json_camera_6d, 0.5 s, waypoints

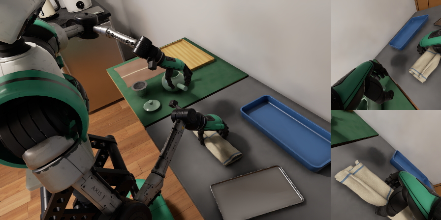R 179 99 864, 21 71 67, 83 -49 25, 61, tips 15 1 124, 21 78 126, 4 77 126, -13 76 122, -28 75 109. L 60 -107 928, 21 72 67, -96 27 1, 45, tips 15 -17 124, 21 -76 126, 4 -77 125, -13 -77 122, -28 -80 109. Base. Camera 692, -17 -73 -66
{"right": {"position": [0.179, 0.099, 0.864], "rotation": [-0.510, -0.507, 0.695, 0.834, -0.491, 0.253], "gripper": 0.061, "thumb": [0.015, 0.001, 0.124], "index": [0.021, 0.078, 0.126], "middle": [0.004, 0.077, 0.126], "ring": [-0.013, 0.076, 0.122], "little": [-0.028, 0.075, 0.109]}, "left": {"position": [0.060, -0.107, 0.928], "rotation": [0.172, 0.643, -0.746, -0.962, 0.272, 0.012], "gripper": 0.045, "thumb": [0.015, -0.017, 0.124], "index": [0.021, -0.076, 0.126], "middle": [0.004, -0.077, 0.125], "ring": [-0.013, -0.077, 0.122], "little": [-0.028, -0.080, 0.109]}, "base": [0.000, 0.000, 0.000]}

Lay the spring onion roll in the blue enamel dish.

{"right": {"position": [0.180, 0.102, 0.867], "rotation": [-0.504, -0.510, 0.697, 0.836, -0.492, 0.244], "gripper": 0.000, "thumb": [0.017, 0.045, 0.118], "index": [0.020, 0.055, 0.122], "middle": [0.004, 0.059, 0.123], "ring": [-0.013, 0.068, 0.120], "little": [-0.028, 0.067, 0.109]}, "left": {"position": [0.061, -0.107, 0.928], "rotation": [0.173, 0.638, -0.750, -0.962, 0.274, 0.010], "gripper": 0.044, "thumb": [0.015, -0.017, 0.124], "index": [0.021, -0.076, 0.125], "middle": [0.004, -0.077, 0.125], "ring": [-0.013, -0.078, 0.122], "little": [-0.028, -0.080, 0.109]}, "base": [0.000, 0.000, 0.001]}
